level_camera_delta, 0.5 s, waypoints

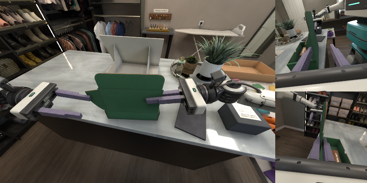R 45 271 236, -98 21 6, 6 -2 100, 9. L -198 277 205, 98 21 -4, -5 3 -100, 63. Base. Head 0 45. Camera 435, 0 70 71, 100 0 0

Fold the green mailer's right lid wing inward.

R500500500500500500491 L549498546500501500495 B500500500
